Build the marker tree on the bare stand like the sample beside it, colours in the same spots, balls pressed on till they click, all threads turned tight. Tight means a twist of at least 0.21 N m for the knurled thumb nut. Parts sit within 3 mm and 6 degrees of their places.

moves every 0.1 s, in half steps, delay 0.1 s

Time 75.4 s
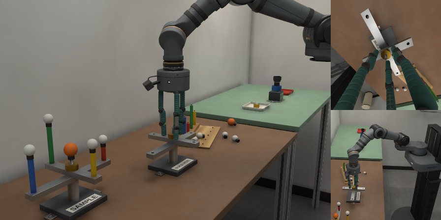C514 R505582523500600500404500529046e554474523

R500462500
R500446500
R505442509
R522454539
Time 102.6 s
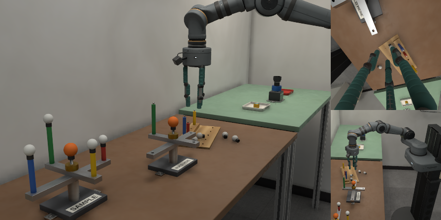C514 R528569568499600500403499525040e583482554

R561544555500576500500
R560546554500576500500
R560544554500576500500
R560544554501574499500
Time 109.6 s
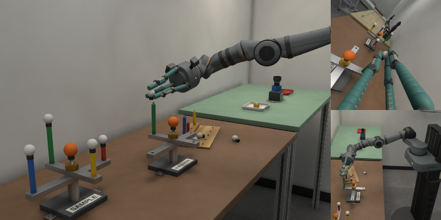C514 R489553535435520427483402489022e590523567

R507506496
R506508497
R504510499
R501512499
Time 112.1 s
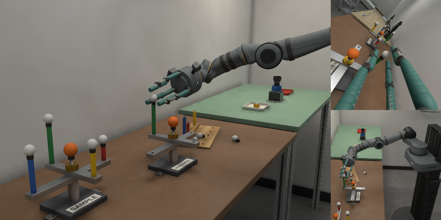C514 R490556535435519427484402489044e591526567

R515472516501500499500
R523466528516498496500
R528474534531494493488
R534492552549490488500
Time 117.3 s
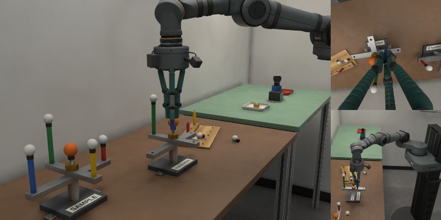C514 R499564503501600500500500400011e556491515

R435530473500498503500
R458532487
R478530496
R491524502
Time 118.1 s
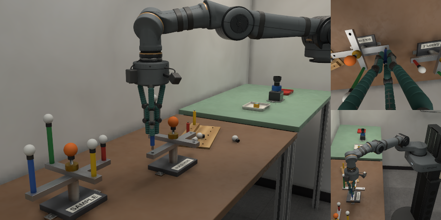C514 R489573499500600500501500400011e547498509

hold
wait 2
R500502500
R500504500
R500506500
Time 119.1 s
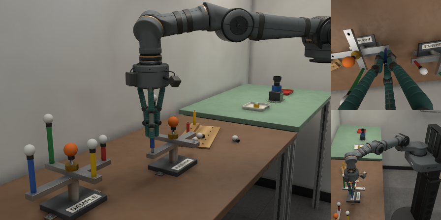C514 R489575499500600500501500400011e547499509

R500510500
R500510500
R500512500
R500510500
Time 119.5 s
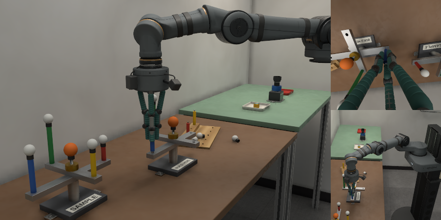C514 R489577499500600500501500400011e547501509

R500510500
R500508500
hold
hold
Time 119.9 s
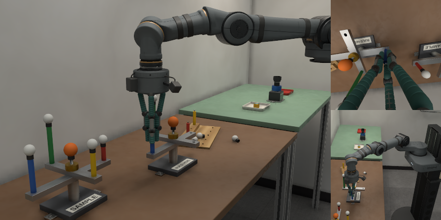C514 R489578499500600500501500400011e547502509

R500504500
R500502500500500500529
hold
R500500500
R500498500
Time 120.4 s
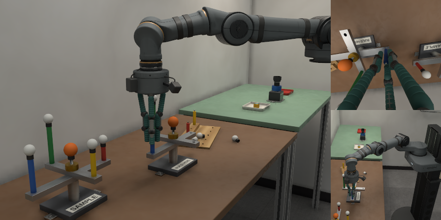C514 R489579499500600500501500400022e547502509

R500498500
hold
hold
hold
R500482500
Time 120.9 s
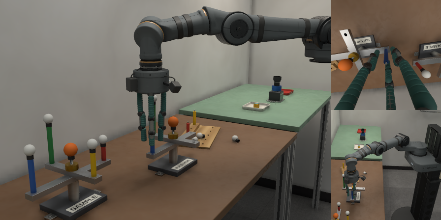C514 R489578499500600500501500400040e547502509

R500462500
R500450500
R501448499
R500442500
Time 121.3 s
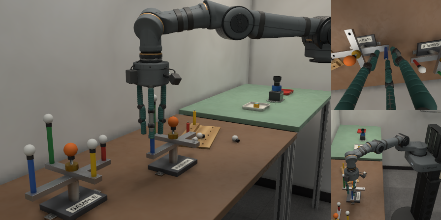C514 R489572499499600500501500400040e547497509

R503438503500504497500e496468496
R518438519500522497500
R535448538501542499500
R555468563500556500500
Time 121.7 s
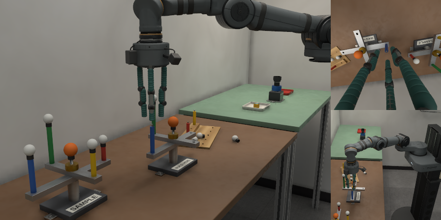C514 R490559500500600500494500400040e548489510

R565490571500558500500
R543502547499538499500e543486544
R515502513e512474513
Re496460496
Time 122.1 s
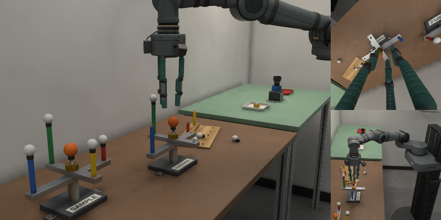C514 R501554514499600499458499409040e560485522

Re496458493
R501500501e496460493
Re496464493
R501500501500502500500e496466493
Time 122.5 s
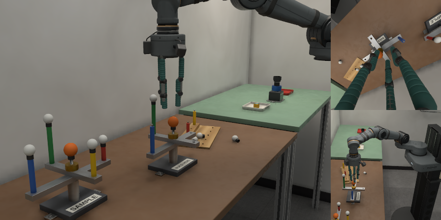C514 R501555513500600499458499409040e559476521

R523508525501522499500e519462512
R554518559501548499500
R571524581500562500500
R573528582500564500500
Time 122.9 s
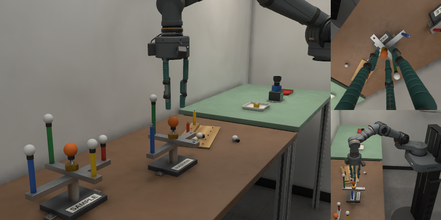C514 R506557518501600500443500418040e563468524

R569534575500564500500
R566538569500564500500
R569538575501566499500
R570538580500566497500
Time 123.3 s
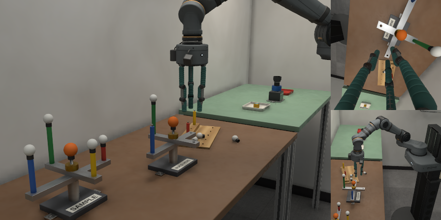C514 R523565538500600500408500460040e578464539

R566540575499564499500
R566542572500564500500
R566542572500564500500e540508547
R568540574501564499500e539514546
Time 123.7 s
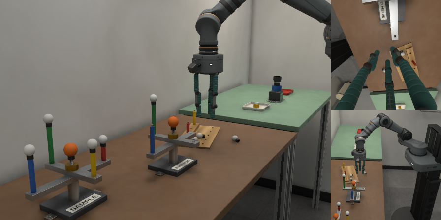C514 R536573552500600500400500503040e584464547

R569542575501564499500
R565542574500562500500
R562542571500562500500
R562542571501562499500
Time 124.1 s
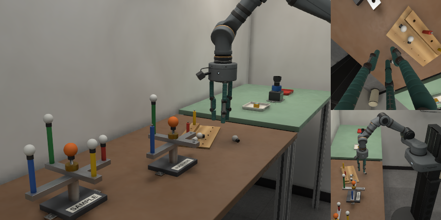C514 R553584571499600500416500554040e594468560

R557538562501554499500
R547534552500544500500
R531530534500532500500
R516528521501522499500
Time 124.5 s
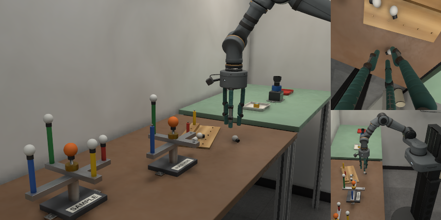C514 R563591582500600499440500580040e598472567

R505522509
R501514501
R500506500501500501500
hold
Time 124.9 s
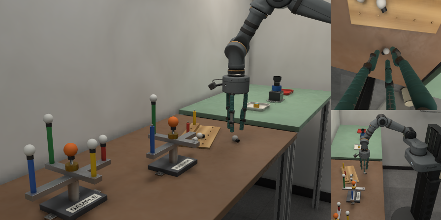C514 R566596585500600500448500585040e598475569

R500500500500500500500
hold
R500500500
R506510500500502500500
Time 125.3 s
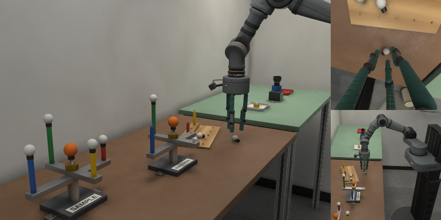C514 R566596585500600500448500585040e598475569

R510526502
R510536502500502500500e500530506
R501536501
R501530499
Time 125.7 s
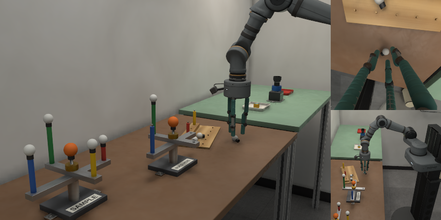C514 R567601585500600500449500586040e598479570

R500522500500500500460
R499514501
R500506500
hold
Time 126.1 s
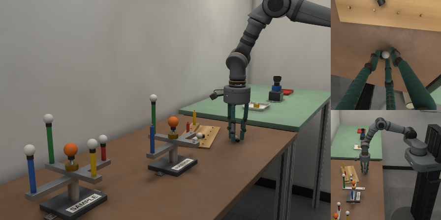C514 R567606585500600500449500586033e596483571

hold
hold
hold
hold
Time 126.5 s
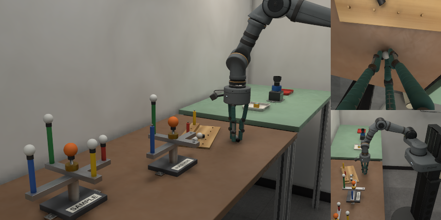C514 R567606585500600500449500586023e596483570

hold
R492484491497494503500
R482466481493484507500
R465456462485474514500
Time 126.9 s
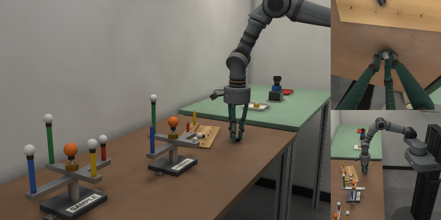C514 R567605585499600499448500585022e596482570

R447454445481464518500
R436450436481458523500
R431450430480456526500
R431448430480456529500
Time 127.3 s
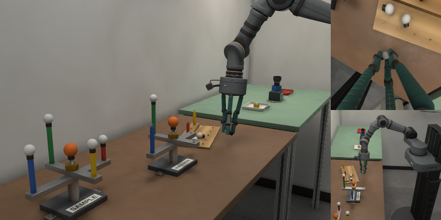C514 R556595574489598487428501569022e599476568

R432446429480456532500
R432446429483456535500e516508488
R432446429486458538500
R432446429488460538500
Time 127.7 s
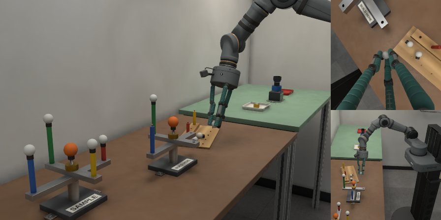C514 R542583559475592469410490542022e601476565

R430446429490460539500
R430448429490462542500
R432450432491464543500
R434448431492466545500
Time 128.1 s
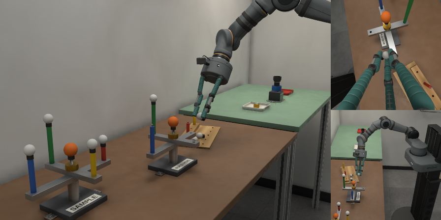C514 R527572543462580453407466516022e600478562

R431448430494468546500
R430452429497470547500
R428456427498472548500
R428458425498474551500
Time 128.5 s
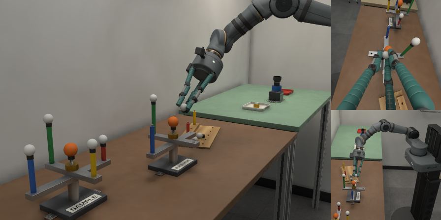C514 R512561529452564440422437496022e597484558

R430462426498478551500
R430470426501480551500
R432482429501482551500
R442500439501486545500
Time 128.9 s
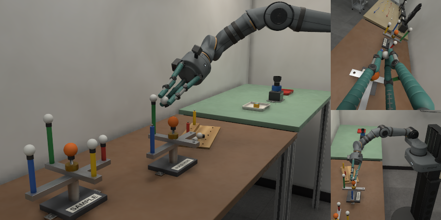C514 R497553513444544430452414484022e591494554

R454518456500492535500
R473526473500496527500
R486530488501498518500
R497526497
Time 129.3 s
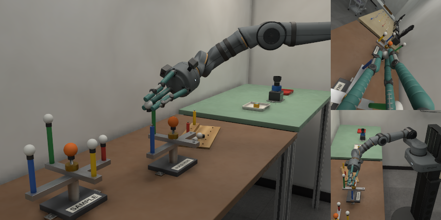C514 R487555502440529425478404480022e585510550

R500520500500500503500
R500512500
Re503520500
hold
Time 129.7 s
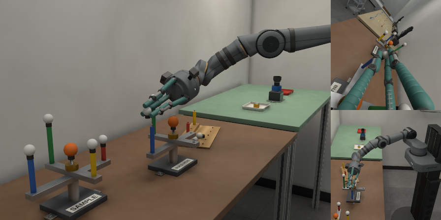C514 R487559502439526425483404480022e585515550

hold
hold
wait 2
R501502499
R504504499
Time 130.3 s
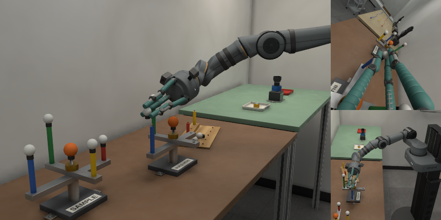C514 R487559502439526425483404480022e585516550

R509506498
R509508498
R507508496
R507508496
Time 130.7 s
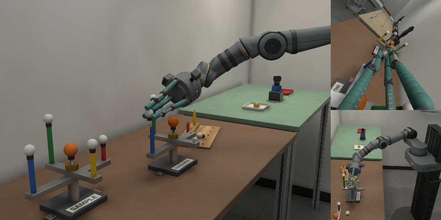C514 R488560501439526425483404480022e586516549

R507508496e510512499
R507508496497500500500
R506506497
R503510500
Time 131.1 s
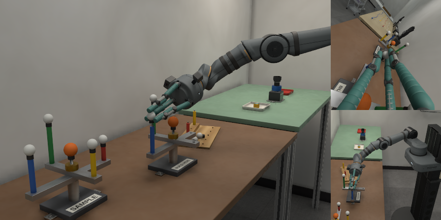C514 R490562500439526425482403481022e588518549

R500510500
R500510500
R500510500
R500510500
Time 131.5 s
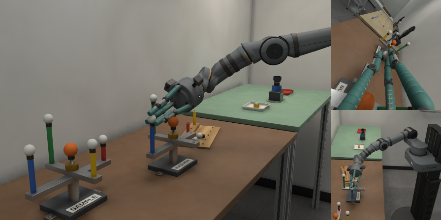C514 R490564500439525425483403481022e588520549

R500514500
R500520500
R500524500
R501528501
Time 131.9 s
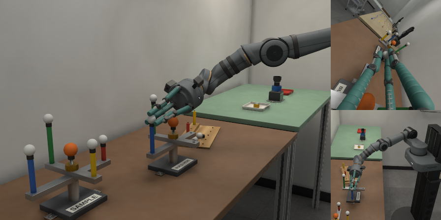C514 R490565500439523424484403483022e587522549

R503528500
R501528499
hold
hold
R501516499
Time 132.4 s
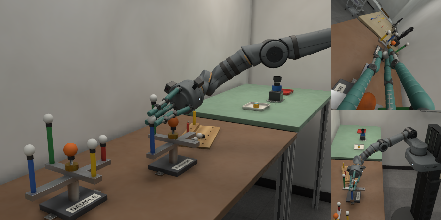C514 R490565500439523424485403483022e587523549

R501506499506500495521
R501502499
hold
hold
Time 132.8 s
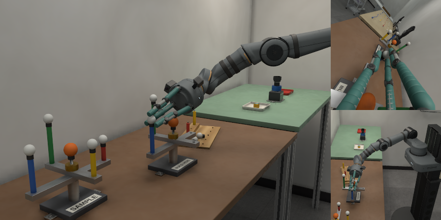C514 R490565500439526425483403481030e588521549

hold
hold
hold
R505484509
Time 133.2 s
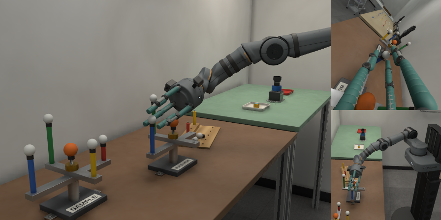C514 R490565500439526425482403481044e588520549

R513470518
R524466527508498500500
R535474533518494499500
R546484550531492499500
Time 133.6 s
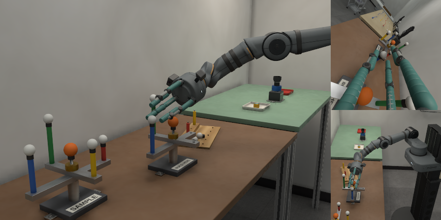C514 R493560504439528426483404478044e591515550

R558498569540488499488
R562508582544486498500
R558518588545484496500
R553524590546482494500
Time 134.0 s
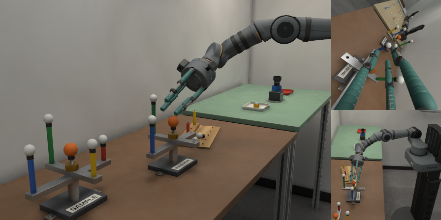C514 R504559518444548432484413452038e598502554

R548528594546480494500
R542528597544478492500e496474528
R538530601544476492500
R534532602543476491500
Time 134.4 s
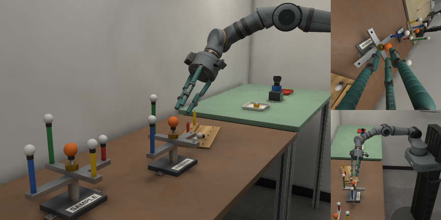C514 R515564538455570445490435425032e601493560

R530534600543474488500
R524532603542472486500
R518534603539472486500
R514534604539472486500
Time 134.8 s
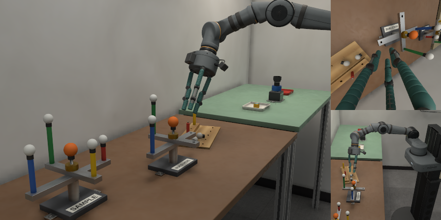C514 R522571560470588462502461408032e596490566

R510534605539472483500
R503532601536472483500
R497532595533472483500e442526510
R494532582528476483500e440532506
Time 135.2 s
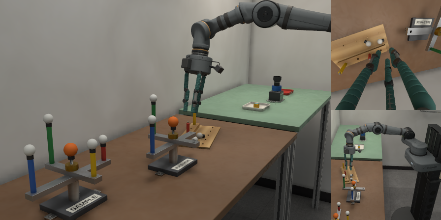C514 R524578584489598485521487403032e583493571

R491530565523480484500e445532499
R490528542517486489500
R493528522512490495500
R498522510
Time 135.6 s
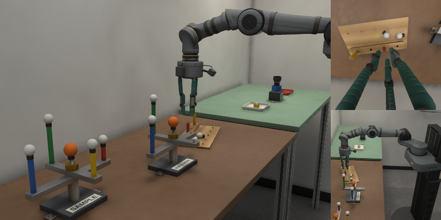C514 R523584596499600497532497405032e575498571

R498512504504498499500
hold
R499502499
hold
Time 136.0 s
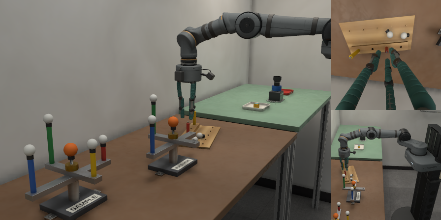C514 R522587597500600500535500406032e573500571

hold
R497518497
R496536496
R496546496
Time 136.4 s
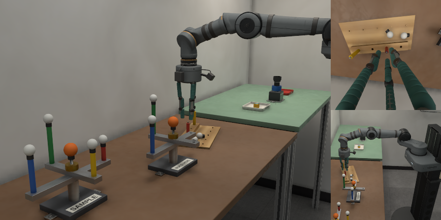C514 R522588597500600500535500406032e573501571

R500544500
R500536500
R500524500499500501468
R500514500
